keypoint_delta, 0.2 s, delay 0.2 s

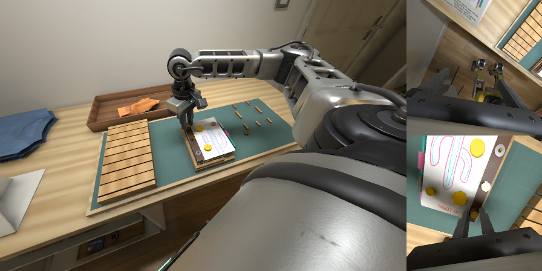R -59 342 370, 0 100 0, -59 0 -81, 23. L -357 62 -49, 0 100 0, 75 0 66, 110. Base. Head -41 48. Camera 426, 0 74 68, 100 0 0

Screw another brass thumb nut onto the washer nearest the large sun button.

R500500500486500481513500518 L500500500 B500500500
